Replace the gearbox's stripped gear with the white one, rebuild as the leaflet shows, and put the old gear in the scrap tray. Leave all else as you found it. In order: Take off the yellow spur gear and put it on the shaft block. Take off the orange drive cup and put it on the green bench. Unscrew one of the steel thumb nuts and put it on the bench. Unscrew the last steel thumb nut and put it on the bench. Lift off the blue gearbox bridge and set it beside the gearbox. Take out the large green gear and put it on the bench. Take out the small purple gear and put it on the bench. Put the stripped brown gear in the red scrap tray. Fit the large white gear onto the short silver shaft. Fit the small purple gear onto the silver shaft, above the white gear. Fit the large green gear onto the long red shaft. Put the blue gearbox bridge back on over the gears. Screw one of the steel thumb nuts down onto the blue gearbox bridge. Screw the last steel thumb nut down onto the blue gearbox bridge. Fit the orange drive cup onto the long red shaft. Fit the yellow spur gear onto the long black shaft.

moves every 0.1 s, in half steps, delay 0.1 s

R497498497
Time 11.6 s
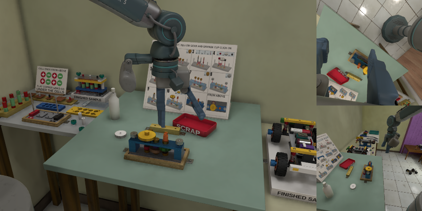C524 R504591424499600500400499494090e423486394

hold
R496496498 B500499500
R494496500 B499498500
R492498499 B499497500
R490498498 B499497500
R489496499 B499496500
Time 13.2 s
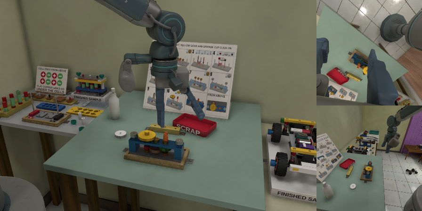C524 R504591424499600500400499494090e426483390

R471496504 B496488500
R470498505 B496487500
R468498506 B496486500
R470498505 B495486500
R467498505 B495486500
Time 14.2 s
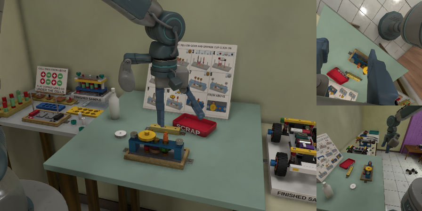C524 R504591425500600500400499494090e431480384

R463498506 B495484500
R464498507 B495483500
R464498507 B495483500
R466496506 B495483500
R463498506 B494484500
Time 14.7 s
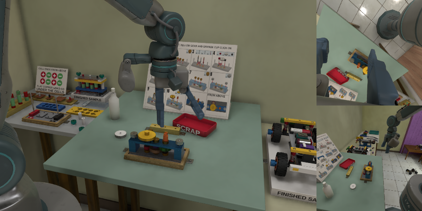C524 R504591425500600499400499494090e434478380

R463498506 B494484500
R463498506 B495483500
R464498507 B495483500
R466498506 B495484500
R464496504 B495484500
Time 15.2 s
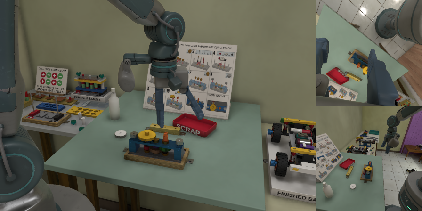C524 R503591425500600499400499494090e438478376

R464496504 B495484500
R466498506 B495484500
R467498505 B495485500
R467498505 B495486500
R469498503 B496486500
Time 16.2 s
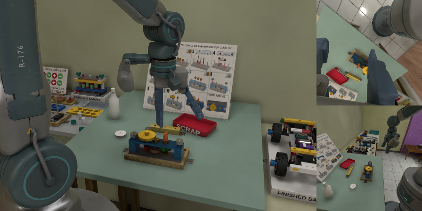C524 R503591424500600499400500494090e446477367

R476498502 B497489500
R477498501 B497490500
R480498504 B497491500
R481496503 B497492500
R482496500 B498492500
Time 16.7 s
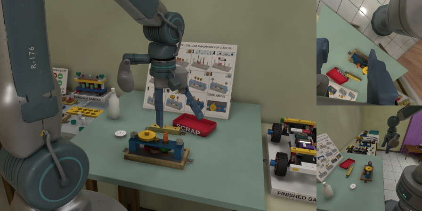C524 R503591425500600499400499494090e449477364

R484498500 B498493500
R486498502 B498494500
R487498500 B498494500
R487498498 B498495500
R490498498 B499496500
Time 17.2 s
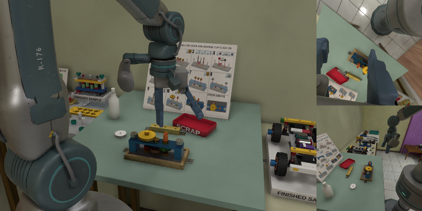C524 R503591424499600499400499494090e452477362

hold
R494498500 B500498500
hold
hold
hold
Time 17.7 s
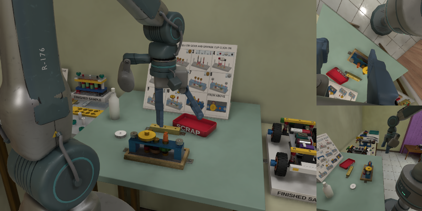C524 R503591425499600499400499494090e452477362

hold
hold
R492498515500492500476
R482500537500480500500
R471504565500466500500
R463506585501456502500
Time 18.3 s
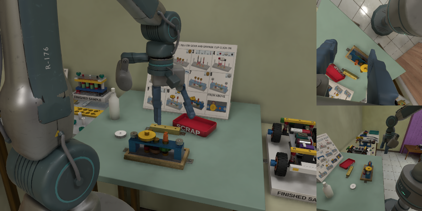C524 R500591432500600499402499480066e455477366

R458510595500450503500
R456516596500450503500
R459528591501454502500
R465534578503458503500
R473532558503470503500
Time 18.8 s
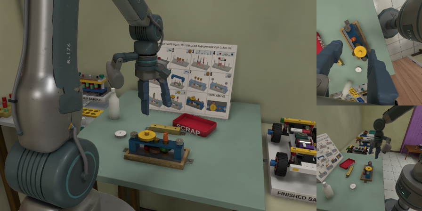C524 R490597457499600498420497440066e461480385

R482524534501482502500
R490514516503490500500
R494508508503494500500
hold
hold
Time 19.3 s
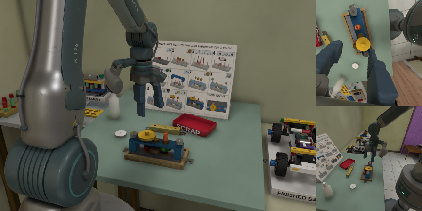C524 R487602463498600498426497432066e462482391

hold
R499498498
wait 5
R498494494
hold
hold
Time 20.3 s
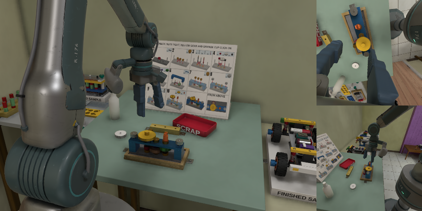C524 R487602463498600498426498433066e462481390

hold
hold
R499516496500498500500
R498536491
R500556487
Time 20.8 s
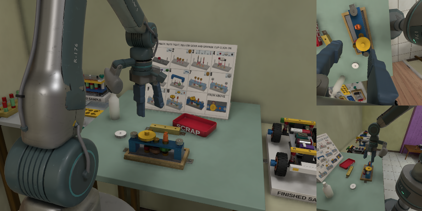C524 R487604462498600498427497432066e463482392

R498566486
R498558486
R498538489
R499520493
R498512494
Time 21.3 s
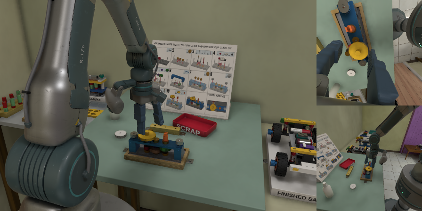C524 R487618460498600498427497432066e466485399

hold
hold
hold
hold
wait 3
R494508502
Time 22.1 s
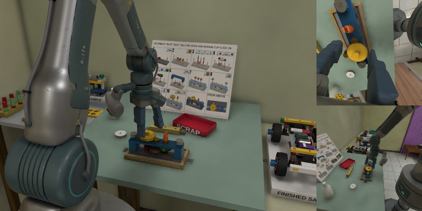C524 R487619460498600498427497432066e466485399

R492518507
R497524505
R500524503
R502518499
R500510497
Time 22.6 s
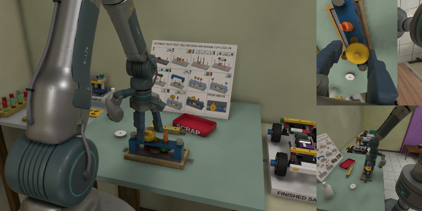C524 R486625461498600498427497432066e467487404

R499504498
R499500498
hold
R499496498500500500489
hold
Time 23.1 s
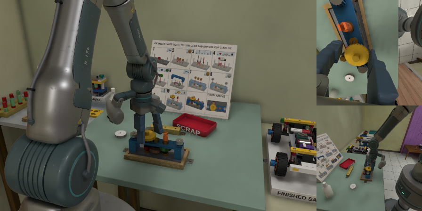C524 R487626461498600498427497432066e468488405

R499498498
hold
hold
hold
R499498498500500500490
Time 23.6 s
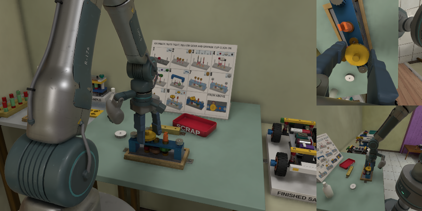C524 R487626461498600498427497432058e468488405

hold
hold
hold
R497494497
R497492497
R500492497
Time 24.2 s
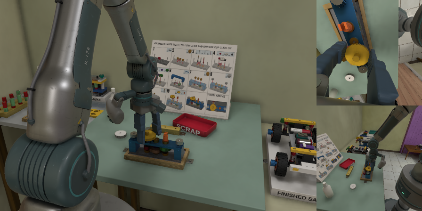C524 R487626461498600498427497432057e467488405

R500492497
hold
hold
hold
R497480497
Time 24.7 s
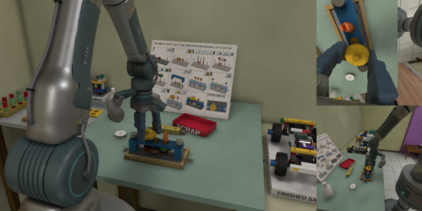C524 R487625461498600498427497432057e467487404

R497462497
R499448498
R500444506500498500506
R505448527500494500500
R511458549500492500500
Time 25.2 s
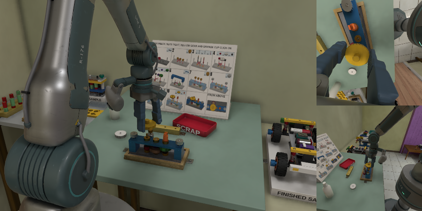C524 R487613464498600498428497430057e465484398

R519474577500488500500
R524488595500484500500
R527496601502484499500
R527498601502484499500
R525498600502484499500
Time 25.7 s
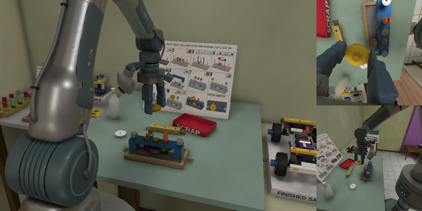C524 R494610489498600497438496421057e470493414

R524504598502484499500
R518520579503488500500
R511540556503492500500
R505564527504496499500
R501584507503498497500
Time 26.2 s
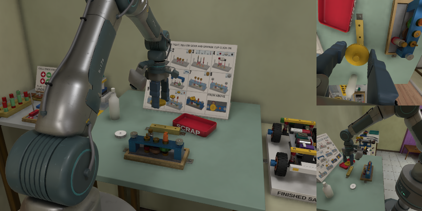C524 R499619508498600497446497416057e474507430

R497592497
R497588497
R497568497
R497544497
R497522497
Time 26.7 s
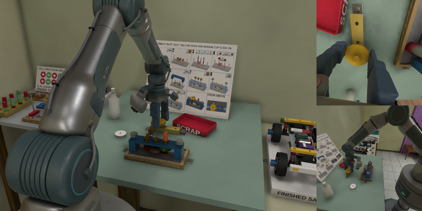C524 R499639508499600498446497416057e476515437

R497510497
R499502498
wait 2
R497498497500500500510
R497498497500500500507
hold
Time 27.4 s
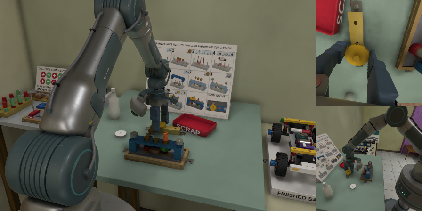C524 R499641508499600498446498416057e477516438

hold
hold
hold
R499488496
R499472496
R496446495
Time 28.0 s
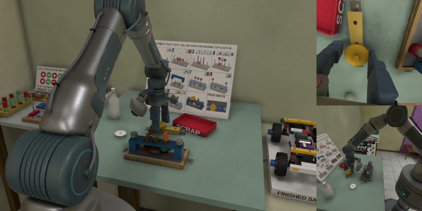C524 R499640508499600498446498416064e476515437

R496420495
R497404497500500500460
R499400496
R500412487500498500500
R501432470498496501500
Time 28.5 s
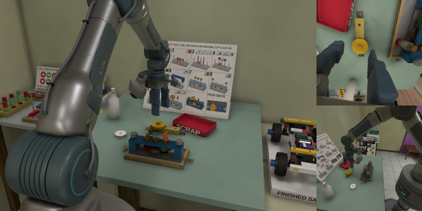C524 R498618507499600498447498415043e473504428

R504456446498492501500
R507476420498486501500
R509488400497484500500
R511494393497484500500
R512498395497484500500
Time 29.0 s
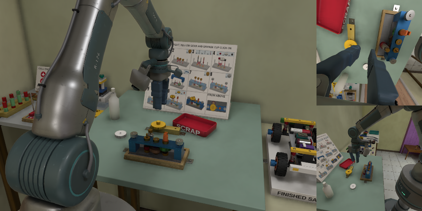C524 R501610488498600497456497410024e472493412

R512500395497484500500
R510506401497484500500
R508516414497486500500
R505534438497490500500
R502550466
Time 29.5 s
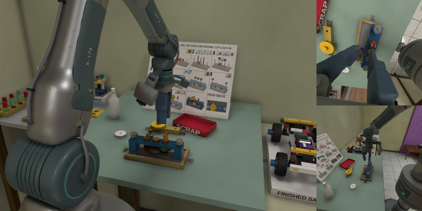C524 R504612463499600496469496405024e472487401

R501552489
R500542497
R500526500
R499514498
R497506500
